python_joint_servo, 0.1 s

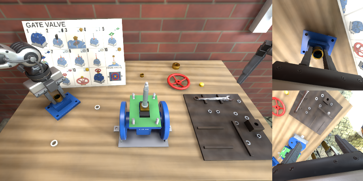R joints 125 76 -100 130 -68 103 96, 299 -285 273, 0 0 -100, -65 -76 0, 101. L joints 99 57 -121 95 -87 66 -90, 452 324 51, 0 0 -100, 81 -59 0, 32. Torso joints 354. Base. Head 0 49. Camera 118 0 476, 66 0 -75, 0 -100 0
right.servo_j([2.179, 1.321, -1.738, 2.266, -1.180, 1.796, 1.678])
right.gripper.move(0.101)
left.servo_j([1.720, 0.993, -2.112, 1.652, -1.519, 1.150, -1.573])
left.gripper.move(0.032)
torso.move(0.354)
base.move(0.000, 0.000, 0.000)
head.move(0.000, 0.849)

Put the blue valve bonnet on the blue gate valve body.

right.servo_j([2.181, 1.328, -1.737, 2.270, -1.180, 1.798, 1.676])
left.servo_j([1.773, 1.009, -2.090, 1.695, -1.506, 1.213, -1.544])
left.gripper.move(0.022)
